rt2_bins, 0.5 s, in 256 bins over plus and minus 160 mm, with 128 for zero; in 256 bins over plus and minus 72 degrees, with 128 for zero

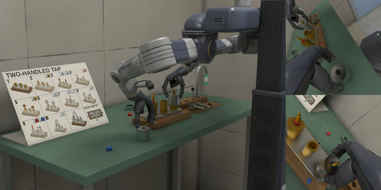R 400 -75 112, 0 -2 -100, 93 36 0, 47, tips 15 15 124, 24 78 125, 6 77 125, -10 42 56, -22 42 51. L 285 270 73, 0 0 -100, -10 99 0, 68, tips 15 -5 124, 24 -88 125, 6 -88 125, -10 -40 66, -21 -39 59. Base. Camera -678 1372 487, 65 -74 -20, -75 -66 0

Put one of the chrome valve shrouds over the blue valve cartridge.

0 128 129 122 128 128 128 121 127 109 131 129 139 129 128 139 130 128 128 128 128 128 128 128 128 128 128 128 128 74 128 128 128 128 128 128 128 128 128 128 128 128 128 128 128 128 128 128
